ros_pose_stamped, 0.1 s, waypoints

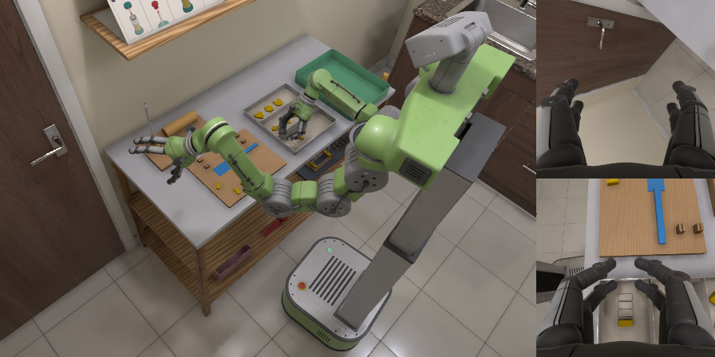R 488 -79 940, 7 58 -81, 99 -12 0, 25, tips 18 -20 146, 18 20 147, -18 21 147, -18 -21 147. L 591 493 1218, 66 38 -65, -58 -29 -76, 126, tips 18 74 147, 18 -74 147, -18 -74 147, -18 74 147. Base. Camera -69 919 2190, 31 -50 -81, -78 -62 8
right_pose: {position: {x: 0.4884, y: -0.0794, z: 0.9401}, orientation: {x: -0.714, y: -0.629, z: -0.229, w: 0.204}}
right_gripper: {position: 0.0246}
right_thumb: {thumb_x: 0.0184, thumb_y: -0.0202, thumb_z: 0.1463}
right_index: {index_x: 0.0184, index_y: 0.0204, index_z: 0.1467}
right_middle: {middle_x: -0.0184, middle_y: 0.0213, middle_z: 0.1468}
right_ring: {ring_x: -0.0184, ring_y: -0.0211, ring_z: 0.1469}
left_pose: {position: {x: 0.5907, y: 0.4927, z: 1.2183}, orientation: {x: -0.777, y: 0.468, z: -0.203, w: 0.369}}
left_gripper: {position: 0.1261}
left_thumb: {thumb_x: 0.0184, thumb_y: 0.0740, thumb_z: 0.1466}
left_index: {index_x: 0.0184, index_y: -0.0741, index_z: 0.1465}
left_middle: {middle_x: -0.0184, middle_y: -0.0741, middle_z: 0.1465}
left_ring: {ring_x: -0.0184, ring_y: 0.0741, ring_z: 0.1465}
base: {forward: 0.0000, left: 0.0000, turn_left: 0.000}

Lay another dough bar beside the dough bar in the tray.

right_pose: {position: {x: 0.4902, y: -0.0449, z: 0.9418}, orientation: {x: -0.710, y: -0.633, z: -0.228, w: 0.206}}
right_gripper: {position: 0.0245}
right_index: {index_x: 0.0184, index_y: 0.0204, index_z: 0.1466}
right_middle: {middle_x: -0.0184, middle_y: 0.0214, middle_z: 0.1468}
right_ring: {ring_x: -0.0184, ring_y: -0.0206, ring_z: 0.1471}
left_pose: {position: {x: 0.5905, y: 0.4926, z: 1.2184}, orientation: {x: -0.775, y: 0.473, z: -0.205, w: 0.366}}
base: {forward: 0.0002, left: 0.0005, turn_left: 0.000}
